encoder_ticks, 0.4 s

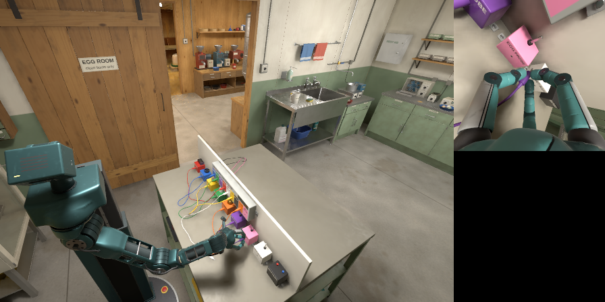R joints -68 37 82 42 -97 38, 209 616 958, 5 82 -57, 88 24 41, 10, tips 0 -15 152, 9 5 150, -13 7 152. Torso joints 644. Base. Camera 718 201 1943, -71 43 -56, 50 87 3
1276,2465,2980,2531,943,2476,10,0,-15,152,9,5,150,-13,7,152,644,0,0,2048

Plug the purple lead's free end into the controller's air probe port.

1277,2479,2953,2547,931,2449,6,0,-12,151,10,5,150,-9,5,150,644,0,0,2048
